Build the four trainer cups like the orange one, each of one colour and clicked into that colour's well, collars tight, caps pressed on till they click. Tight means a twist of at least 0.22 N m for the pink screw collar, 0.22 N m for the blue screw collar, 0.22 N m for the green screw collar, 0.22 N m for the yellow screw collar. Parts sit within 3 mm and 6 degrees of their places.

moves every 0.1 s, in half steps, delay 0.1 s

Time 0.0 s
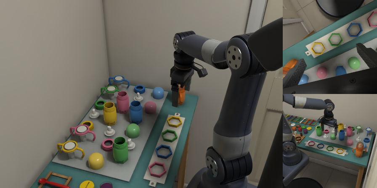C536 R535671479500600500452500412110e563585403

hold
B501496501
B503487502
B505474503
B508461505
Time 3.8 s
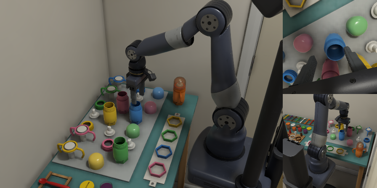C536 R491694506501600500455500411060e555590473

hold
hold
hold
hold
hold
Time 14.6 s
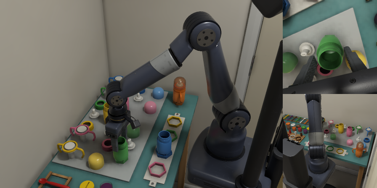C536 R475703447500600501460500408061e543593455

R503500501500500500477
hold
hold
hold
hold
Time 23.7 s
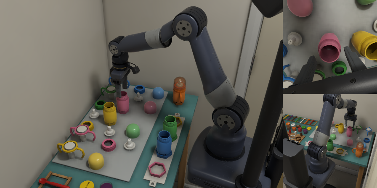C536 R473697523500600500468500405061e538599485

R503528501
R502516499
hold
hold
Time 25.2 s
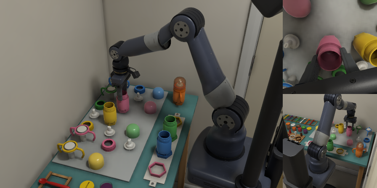C536 R473700523500600500468500405045e537600485

R533440427500506500500
R540450410500506500500
R543466403498506501500
R544474401498506501500
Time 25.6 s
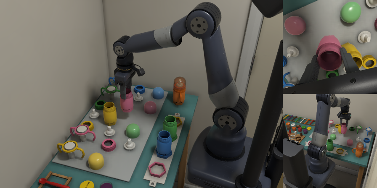C536 R481688503500600500463500407045e551591473

R544476401499506498500
R543476399499506498500
R543476399498506501500
R545476400498506501500
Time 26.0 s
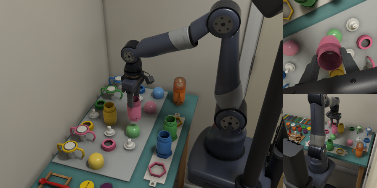C536 R489683484500600501459500409045e561587465

R544478401497506499500
R543476399499506498500
R544476401499506498500
R544478401497506499500
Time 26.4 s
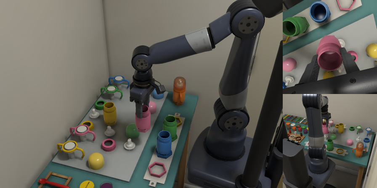C536 R498678462500600501455501411045e575585460

R543484399497506499500
R542496397497506499500
R538514404498506501500
R528550434498506501500
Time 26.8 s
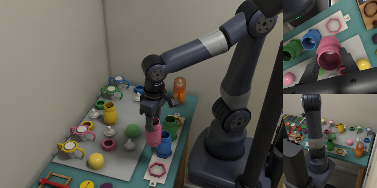C536 R508677438499600501450500413045e583585461

R517582461499506498500
R507586483499504498500
R502574495498504501500
R501552502
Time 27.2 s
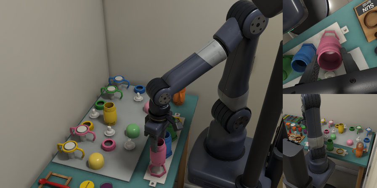C536 R510693432500600500448500415045e576585459

R501532502500502500500
R501514502
hold
hold
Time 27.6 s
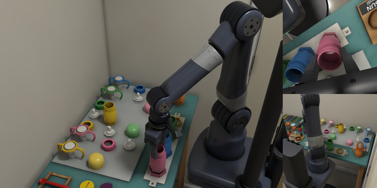C536 R510699432500600500447500415045e571586457

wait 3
R499498503
R497498504
hold
hold
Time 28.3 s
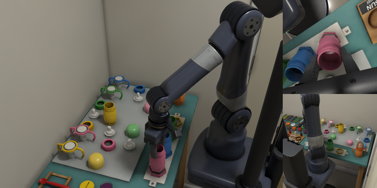C536 R510699432500600500447500415045e571586457

hold
R500508500
R502518499
R502520499
R501518502
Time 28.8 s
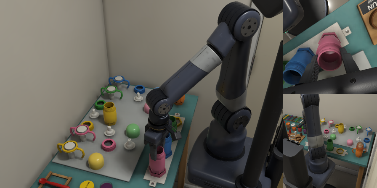C536 R510701432500600500447500415045e569586456

R501518502
R501518502
R501522502
R501528502
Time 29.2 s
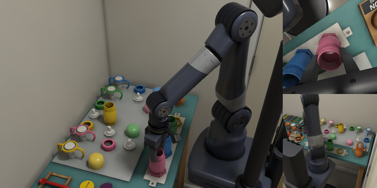C536 R510704432500600500447500415045e567586455

R501528502
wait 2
R500514500
R500502500498500501516
R500500500
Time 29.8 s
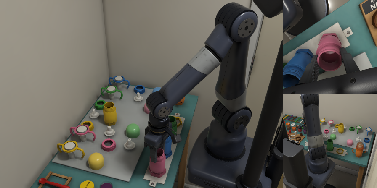C536 R510704432500600500447500415045e567586455

hold
hold
R501498502500500500500
hold
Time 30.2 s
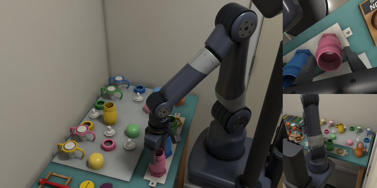C536 R510704432500600500447500415061e567586455

hold
hold
R494478510
R485458522
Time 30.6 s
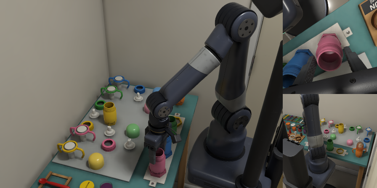C536 R510703432500600500447500415061e567586455

R467456548500498500500
R449464574500496500500
R438478587500496500500
R434492591
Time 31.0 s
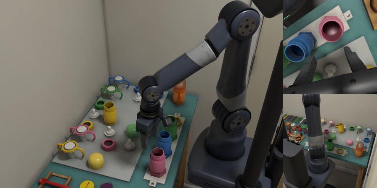C536 R501695444500600499448499414061e570586458

R434500591502496499500
R436502592503496501500
R435502593501496502500
R433502594501496502500
